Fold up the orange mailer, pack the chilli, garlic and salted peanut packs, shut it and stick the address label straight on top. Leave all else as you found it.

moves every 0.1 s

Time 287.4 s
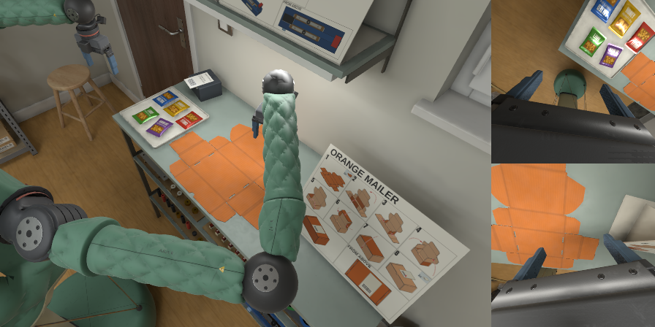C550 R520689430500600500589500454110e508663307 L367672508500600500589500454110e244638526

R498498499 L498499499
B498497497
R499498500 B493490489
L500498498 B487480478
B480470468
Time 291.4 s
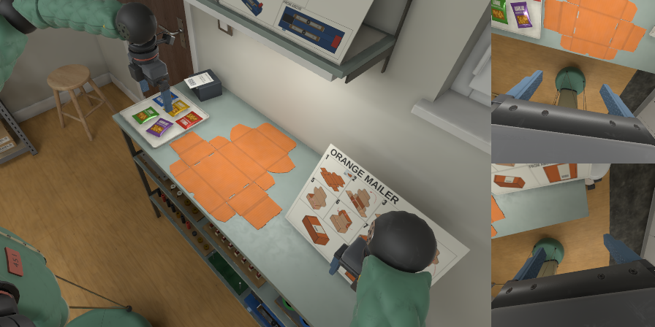C550 R553660302500600500567500426110e498636191 L436643428500600500568500426110e327611488

R498478500e503478505 L498479500e506482500
R498480500e503478504 L498480500e506482500
R498484500e503478504 L498484500e505484501
R498490500e503485504 L498491500e505492501
Le506499500
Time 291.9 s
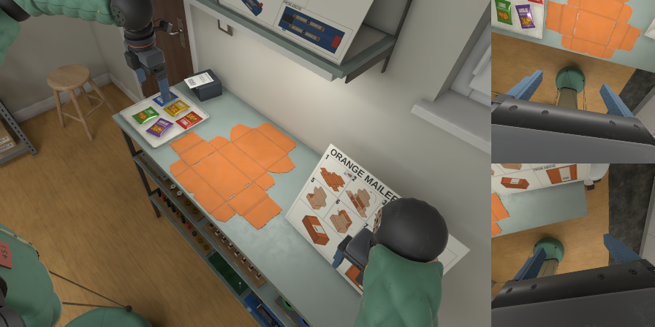C550 R552653302500600500567500426110e498626191 L436637428500600500568500426110e327602488

L499499500
hold
hold
hold
hold
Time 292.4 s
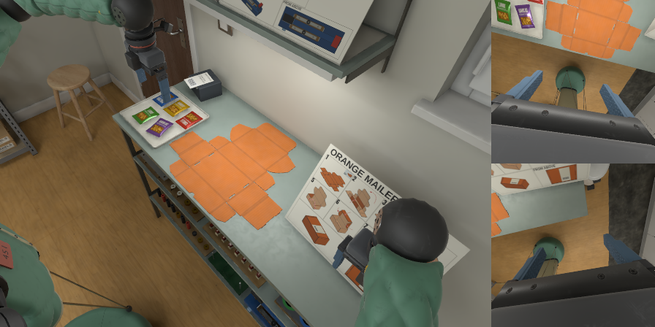C550 R552653302500600500567500426110e498627191 L436636428500600500568500426110e327602488

L498499498499499500500
L499500495497498499500
L501501492495497498500e505503500
L502501489493496498500e505503500
L502501485491495498500e505505501
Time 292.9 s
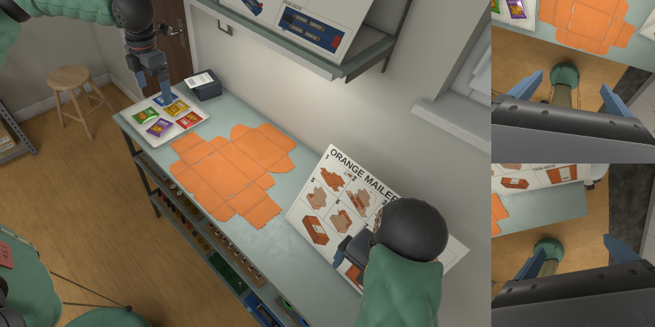C550 R552653302500600500567500426110e498627191 L438637424502600491571493430110e326602488

L502501482489494498500e505507501
L503500479487492498500e505507501
L504499476485490499500e505508502
L505498473483489499500e505509502
L506496472481488499500e504510502
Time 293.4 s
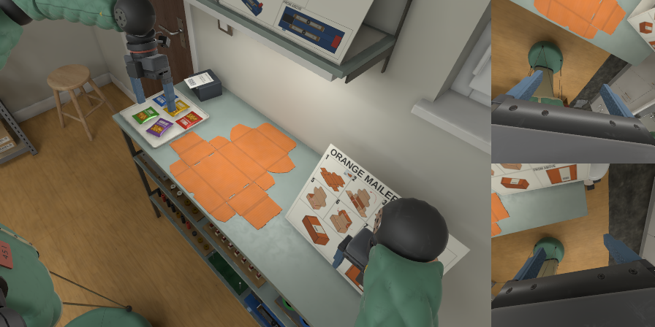C550 R552653302500600500567500426110e498627191 L441638411507594466582475448110e326605489

L507493470478486500500e503512503
L508489469476484502500e503512503
L509486469475482504500e503512503
L510482471473481505500e502513503
L512478473471480507500e503514503
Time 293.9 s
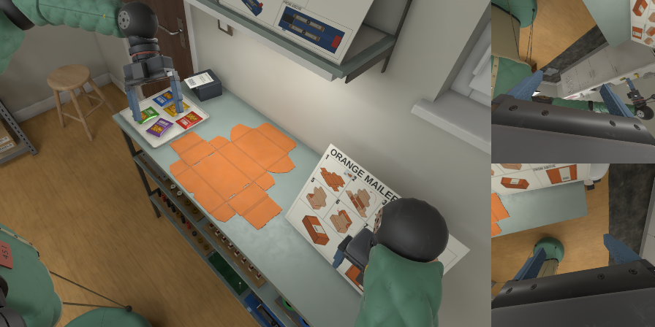C550 R553653302500600500567500426110e498627191 L446631395518571432594467491110e325609490

L514475477469479509500e502515503
L516471481468478511500e503516503
L518469487466477513500e501515503
L520468493465477515500e501515503
L523468501463477518500e502517503
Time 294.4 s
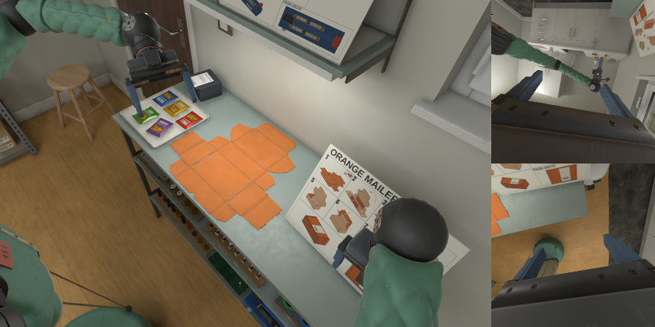C550 R552653302500600500567500426110e498627191 L457616388539530413591503541110e323615492

L525470508462477520500
L527473517461476522500
L528477525460477523500
L528483532458477524500
L528491538457477525500
